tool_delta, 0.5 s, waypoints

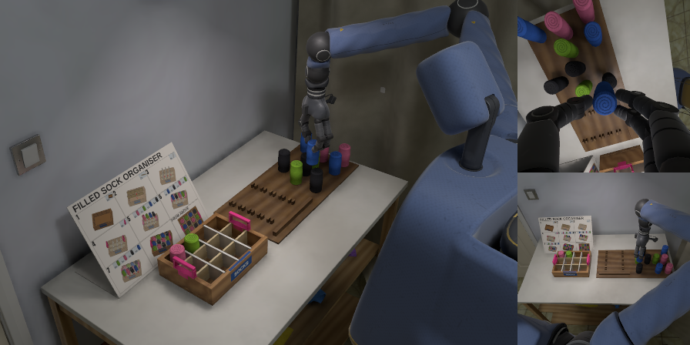R 188 973 1622, 1 100 0, 53 -1 -85, 36, tips 0 -30 176, 15 29 178, -15 28 178. Base. Camera 1960, 0 56 83, 100 0 0

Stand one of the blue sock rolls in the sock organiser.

R376522499500500500485t500504499i500498500m500496499 B500500500
